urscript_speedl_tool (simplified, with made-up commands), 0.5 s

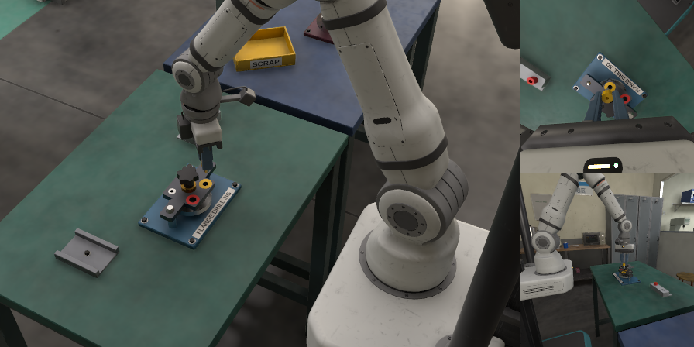R -111 979 984, 0 100 1, 30 1 -96, 18. Base. Camera 1099, 0 72 69, 100 0 0

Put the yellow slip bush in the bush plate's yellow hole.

speedl(in_tool([-0.010, 0.008, 0.033, 0.00, 0.00, 0.00]), a=5)
rq_move(254)
set_base([0.000, 0.000, 0.000])
